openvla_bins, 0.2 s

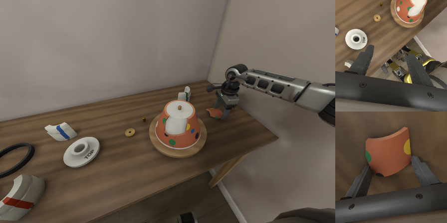R 269 1 597, 0 72 69, -10 -69 72, 73. L -256 -43 86, 37 35 86, 84 27 -47, 63. Base. Head -10 44. Camera 430, 0 -72 -69

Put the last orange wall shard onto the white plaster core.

128 128 128 128 128 128 160 128 128 128 128 128 128 146 128 128 128 128 128
